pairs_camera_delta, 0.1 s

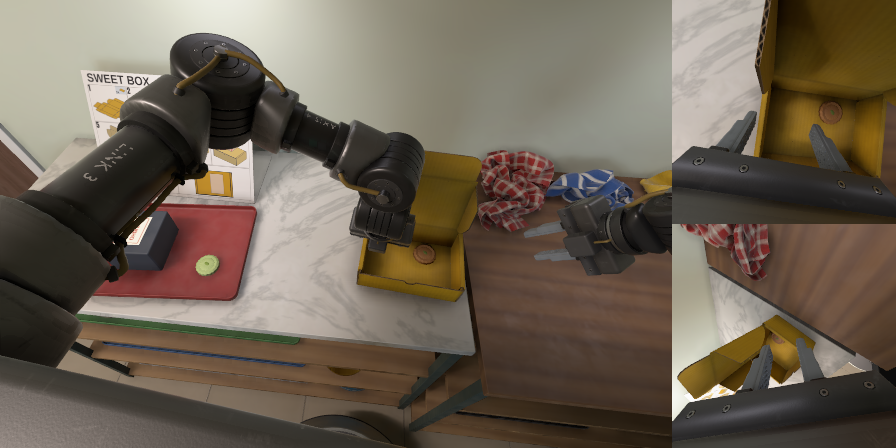R 364 36 587, -32 19 93, 41 91 -4, 34. L 95 27 690, 12 22 97, 96 21 -17, 74. Base. Head 11 53. Camera 670, 0 -60 -80

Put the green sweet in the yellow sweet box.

R: position x=+0 y=+0 z=-1 | L: position x=-63 y=-3 z=-2 rotation rx=-0.5 ry=-3.1 rz=-3.3 | base forward=+0 left=+0 turn_left=+0.0
